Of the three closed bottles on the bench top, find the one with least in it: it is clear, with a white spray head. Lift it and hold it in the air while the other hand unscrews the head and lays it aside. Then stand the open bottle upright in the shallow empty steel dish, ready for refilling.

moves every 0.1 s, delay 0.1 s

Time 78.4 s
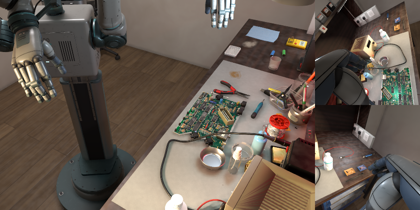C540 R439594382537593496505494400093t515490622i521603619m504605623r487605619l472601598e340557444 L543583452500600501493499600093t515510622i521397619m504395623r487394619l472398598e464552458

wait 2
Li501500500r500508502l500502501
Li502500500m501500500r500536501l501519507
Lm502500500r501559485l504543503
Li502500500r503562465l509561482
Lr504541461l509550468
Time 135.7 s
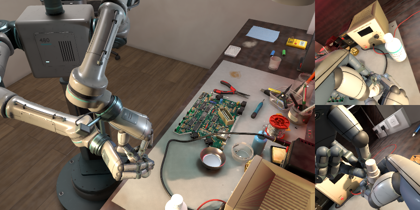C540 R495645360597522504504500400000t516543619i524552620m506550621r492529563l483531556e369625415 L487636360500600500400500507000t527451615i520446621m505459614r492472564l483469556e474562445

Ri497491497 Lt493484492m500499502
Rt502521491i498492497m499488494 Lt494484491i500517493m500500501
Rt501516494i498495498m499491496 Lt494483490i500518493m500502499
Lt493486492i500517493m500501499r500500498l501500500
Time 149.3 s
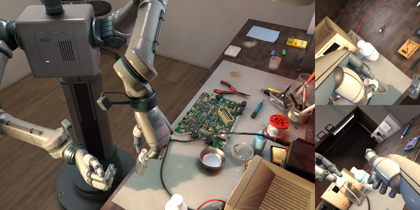C540 R476647360600499505505500400000t561597579i522551593m505552598r489549593l472547583e351649422 L491632357475595517432470567009t516465621i524442622m506440622r492471564l483469556e496567452

Rt504498501
Rt502499500i500490490m500489489r500489490l501492492
Ri501488487m499486486r501487487l501491489
Ri502489487m500487486r500487487l501491489
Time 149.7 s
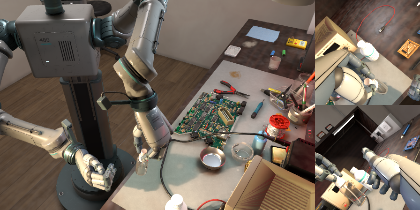C540 R476647360600499505505500400000t564596580i522543586m504544590r489542586l472539575e351649422 L491632357475595517432470567009t516465621i524442622m506440622r492471564l483469556e496567452

Ri501501501m501501501r499500501l500501501
Rt499500500i500501500m500501500r500501500l500501501
Rt497501500i499500499m500500499r500500499l500501500
Rt496502499i500499498m500499497r500499498l500500499
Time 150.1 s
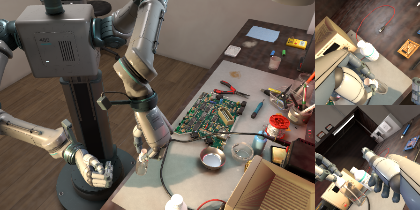C540 R476647360600499505505500400000t564596580i523542584m505542588r489539584l472537574e351649422 L491632357475595517432470567009t516465621i524442622m506440622r492471564l483469556e496567452

Rt495502499i500499497m500499496r500499497l500500499
Rt495502499i500499496m500499496r500499497l500500499
Rt496502499i499499497
Rt506493504i499501510m500500502
Rt515467522i499517534m500508520r501499499l501500500
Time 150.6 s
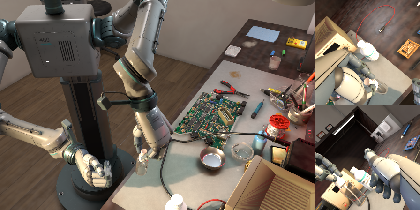C540 R476647360600499505505500400000t558599578i522540579m505540582r489537579l472537571e351649422 L491632357475595517432470567009t516465621i524442622m506440622r492471564l483469556e496567452

Rt503435539i501543542m500529536r501497499l503498500
Rt467411540i502555530m501552536r502496500l506497500
Rt446420525i502546511m501556523r502496500l508497500
Rt452448507i501525499m501534509r502497500l507497499
